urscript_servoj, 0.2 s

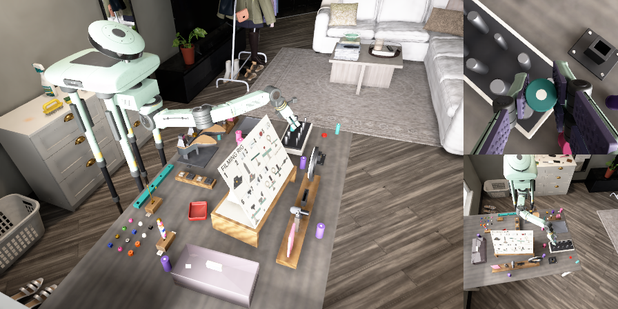R joints 14 106 -94 66 -81 61 12, 925 292 186, 41 35 -84, 65 -76 0, 23. Torso joints 611. Base. Camera 1190 -1066 1063, -34 71 -62, 92 39 -6
servoj([0.2507, 1.8424, -1.6325, 1.1452, -1.4182, 1.0667, 0.2162])
rq_move(206)
set_torso([0.611])
set_base([0.000, 0.000, 0.0000])

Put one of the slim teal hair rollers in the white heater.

servoj([0.2541, 1.8461, -1.6322, 1.1533, -1.4200, 1.0654, 0.2222])
rq_move(223)
set_base([0.014, 0.002, -0.0064])
